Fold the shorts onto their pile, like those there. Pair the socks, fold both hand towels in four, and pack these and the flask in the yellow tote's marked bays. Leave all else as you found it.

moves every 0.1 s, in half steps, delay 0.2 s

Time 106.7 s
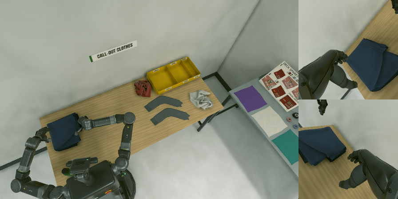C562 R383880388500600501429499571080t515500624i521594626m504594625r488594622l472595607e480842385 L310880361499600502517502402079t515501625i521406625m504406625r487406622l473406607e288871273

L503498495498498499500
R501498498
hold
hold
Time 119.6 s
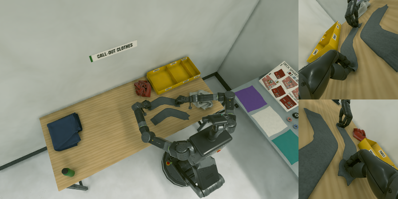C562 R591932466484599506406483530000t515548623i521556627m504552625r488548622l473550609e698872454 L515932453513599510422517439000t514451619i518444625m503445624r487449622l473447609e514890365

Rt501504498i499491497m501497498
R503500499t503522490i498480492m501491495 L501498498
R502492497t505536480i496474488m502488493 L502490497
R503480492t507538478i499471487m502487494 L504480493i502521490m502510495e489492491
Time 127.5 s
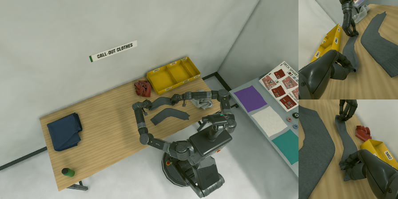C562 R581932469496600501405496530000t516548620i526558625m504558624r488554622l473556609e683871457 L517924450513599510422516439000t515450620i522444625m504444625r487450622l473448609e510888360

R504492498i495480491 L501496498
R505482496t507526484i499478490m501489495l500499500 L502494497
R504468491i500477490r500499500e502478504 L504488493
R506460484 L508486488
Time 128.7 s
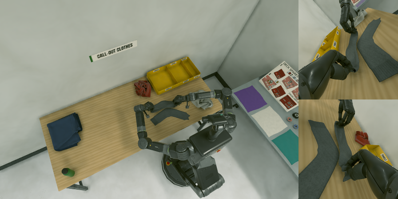C562 R586919455496600501405496530000t512549620i519559626m503560626r488553622l473554609e689865458 L522919439513599510422516439000t515450620i522444625m504444625r487450622l473448609e506890349

R523504458 L519504457
R522512459i500476489r500499500e509504497 L518510459
R520518458 L516518458
R522522459t507526484 L514522457
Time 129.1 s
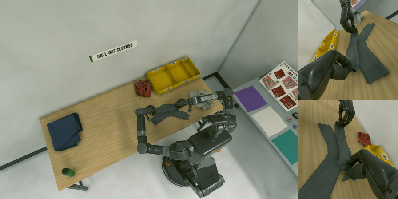C562 R591920446496600501405496530000t513549620i522559626m504560626r487552622l473554609e693866457 L526920430513599510422516439000t515450620i522444625m504444625r487450622l473448609e505891339

R523524462l499499500 L513524458
R522524464t506526484 L514524461
R519524467 L512522464
R519524472 L509522468
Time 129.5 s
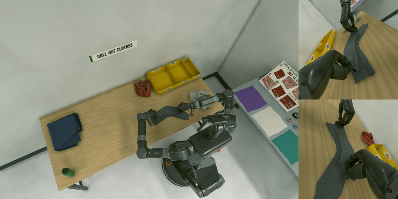C562 R595925439496600501405496530000t514550620i523559626m504559626r487552622l472553609e695870455 L528925423513599510422516439000t515450620i522444625m504444625r487450622l473448609e504893330

R516520479 L508518474
R513514484 L508514481
R507506493 L504508491
L502502497
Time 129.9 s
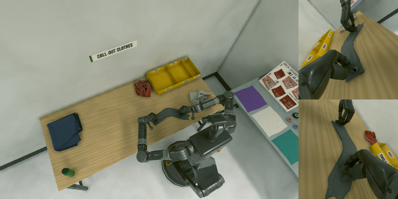C562 R598929434496600501405496530000t514550620i523559626m504559626r487552622l472553609e697873454 L530929417513599510422517439000t515450620i522444625m504444625r487450622l473448609e504893324

hold
hold
R501498498
hold
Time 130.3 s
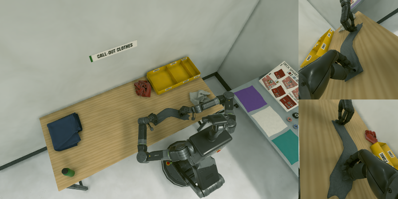C562 R598930434496600501405496530000t514550620i523559626m504559626r487552622l472553609e697874454 L530930417513599510422516439000t515450620i522444625m504444625r487450622l473448609e505893324

L500498500
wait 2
L501498498
hold
Rt506526485i496477490 Lt504476486m501511495
R501502498t504518491i497481493m500489495r500501500l500501500 L501500498t503483491i498516493m501509496r500498500l500498500
R503504499t502500500i497492497m500495497r500505500l500505500 Lt501501501i499505498m500502499r500494500l499494500
R503504499t501486504i496500499m500499499r500508500l500507500 L500500500t500514504i499498500m500497500r500492500l499492500
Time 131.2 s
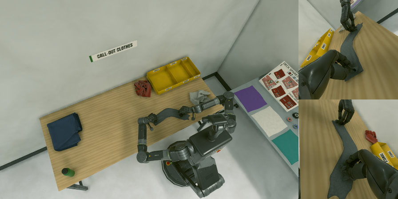C562 R598930434496600501405496530000t514549620i525558626m504559626r487552622l472554609e697874454 L530930417513599510422517439000t516450620i522444625m504444626r487449622l473447609e505894324

Rt501486504r500505500 L498500499t500515505i499498500m500498500
R507500497t502481503i498505499m500505499r500507500l500507500 L498500496t500520504i499493500m500493500r500492500l500492500
R511498495t501491501i499503500m500502499r500502500l500503500 L496498492t500508501i500497500m500498500r500497500l501497500
R513498494t500493500i500507500m500506500r500506500l500507500 L494496491t500507500i500494500m500494500r500493500l501493500
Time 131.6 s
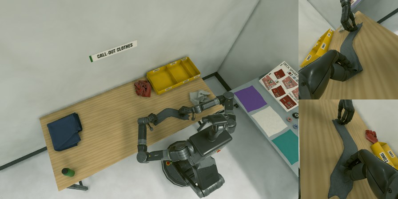C562 R599931434496600501405496530015t515532624i521560625m504561625r487561621l472562609e698874453 L529931417513599510422517439015t515468625i521439625m504439625r487439622l472437609e505894323

R515498496t500499500i500503501m500503501r500503500l500504500 L491498492t500500499i500499500m500498500r500498500l501498500e494490491
R514498497t500494500i500508500m500507500r500508500l500508500 L493498493t500505500i500493500m500493500r500493500l500493500
R512498496t500498500i500502500m500502500r500503500l500503500 L493498493t500501500i500498500m500498500r500498500l500498500
R509498497t500494500i500506500m500507500r500507500l500507500 L494498494t500507500i500493500m500494500r500493500l500493500
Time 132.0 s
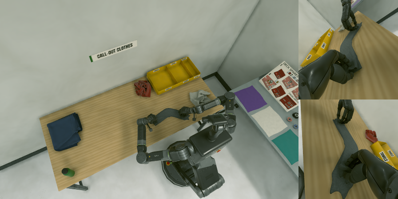C562 R601931433496600501405496530023t515528624i521566626m504566625r487566622l472568610e700874453 L527930415513599510422517439021t515471624i521435625m504435625r487435622l473433609e504892322

R509500497t500498500i500502500m500502500r500502500l500502500 L493498493t500502500i500498500m500498500r500498500l500498500
R509500497t500493500i500507500m500507500r500507500l500506500 L494498494t500507500i500493500m500493500r500494500l500493500
R509498497t500498500i500502500m500501500r500501500l500501500 L494498494t500502500i500498500m500498500r500498500l500498500
R509498497t500494500i500506500m500506500r500506500l500506500 L494496494t500507500i500494500m500494500r500494500l500494500
